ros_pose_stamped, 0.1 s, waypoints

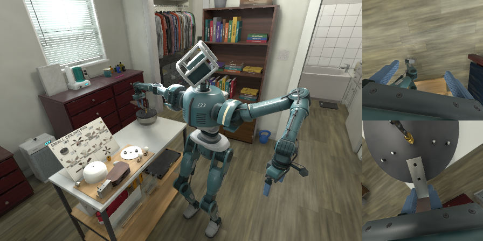R -55 -821 134, -1 0 -100, 99 -17 -1, 26. L 210 528 231, 1 -1 -100, 99 -16 1, 110. Base. Camera 896 642 906, -63 -60 -49, -68 73 -4
right_pose: {position: {x: -0.0555, y: -0.8207, z: 0.1337}, orientation: {x: -0.765, y: -0.644, z: 0.005, w: 0.005}}
right_gripper: {position: 0.0263}
left_pose: {position: {x: 0.2099, y: 0.5280, z: 0.2310}, orientation: {x: 0.762, y: 0.647, z: 0.001, w: 0.005}}
left_gripper: {position: 0.1100}
base: {forward: 0.0000, left: 0.0000, turn_left: 0.000}

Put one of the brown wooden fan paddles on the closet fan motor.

right_pose: {position: {x: -0.0540, y: -0.8205, z: 0.1307}, orientation: {x: -0.765, y: -0.644, z: 0.001, w: 0.005}}
right_gripper: {position: 0.0004}
left_pose: {position: {x: 0.2091, y: 0.5280, z: 0.2309}, orientation: {x: 0.764, y: 0.645, z: 0.001, w: 0.007}}
